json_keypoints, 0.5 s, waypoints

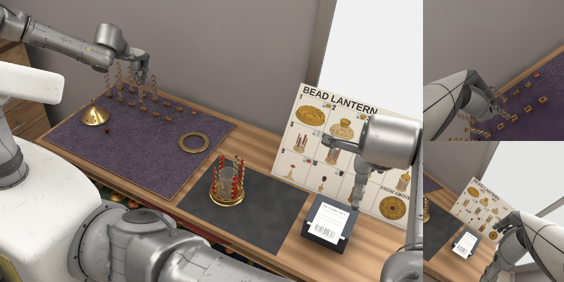R 474 -499 322, -1 0 -100, 100 0 -1, 104, tips 9 -10 133, 25 112 135, 6 113 135, -11 113 131. L 752 302 144, 0 0 -100, -100 1 0, 0, tips 17 -40 134, 19 -58 136, 7 -48 68, -11 -45 61. Base. Camera -176 -509 939, 65 37 -67, 50 -86 2
{"right": {"points": [475.0, -499.2, 441.8, 412.5, -499.1, 322.1, 536.2, -499.4, 321.5], "thumb": [8.8, -10.0, 133.1], "index": [24.8, 112.3, 134.9], "middle": [6.5, 112.7, 135.3], "ring": [-11.4, 113.1, 131.3]}, "left": {"points": [752.5, 301.6, 263.9, 742.4, 302.1, 143.9, 762.4, 301.9, 143.9], "thumb": [16.9, -40.4, 134.1], "index": [18.5, -57.5, 135.6], "middle": [7.1, -48.3, 67.7], "ring": [-10.6, -45.3, 60.9]}, "base": [0.0, 0.0, 0.000]}

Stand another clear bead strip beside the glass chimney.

{"right": {"points": [474.9, -499.4, 441.7, 412.4, -499.2, 322.1, 536.1, -499.5, 321.4], "thumb": [8.8, -9.9, 133.1], "index": [24.9, 112.2, 134.9], "middle": [6.5, 112.7, 135.4], "ring": [-11.4, 113.0, 131.4]}, "left": {"points": [710.3, 218.3, 289.1, 704.1, 220.1, 168.8, 723.9, 214.8, 169.5], "thumb": [21.5, -55.3, 128.9], "index": [20.1, -44.0, 130.2], "ring": [-10.6, -46.2, 60.4]}}
